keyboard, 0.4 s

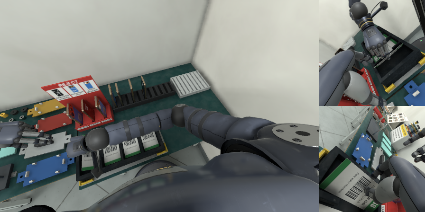R -335 565 108, -21 96 20, -95 -15 -26, 3, tips 16 34 124, 16 61 125, 7 44 66, -10 41 59, -22 41 53. L -474 463 116, 17 98 6, -97 17 -17, 90, tips 15 6 124, 24 -100 125, 6 -99 125, -10 -40 66, -22 -39 60. Base. Camera 675, 0 85 52, 100 0 0

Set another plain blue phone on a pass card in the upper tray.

R> a10 r1 s3 z4 thumb -1 -1 0 middle 0 0 5 ring 0 0 4 little 0 -1 4
